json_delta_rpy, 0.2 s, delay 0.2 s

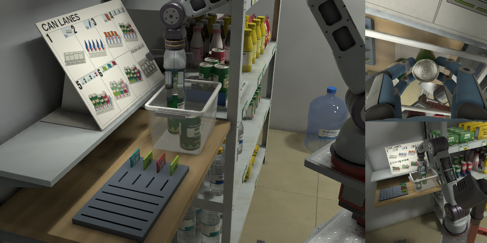R 647 -469 142, 0 0 -100, -70 -72 0, 41, tips 18 -29 147, 18 28 147, -18 27 146, -18 -28 147. Base. Camera 1387 407 600, -59 -68 -44, -75 66 -1

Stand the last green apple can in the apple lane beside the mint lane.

{"arm": {"position": {"x": 0.0, "y": 0.1, "z": 17.1}, "grip": 0.20}}
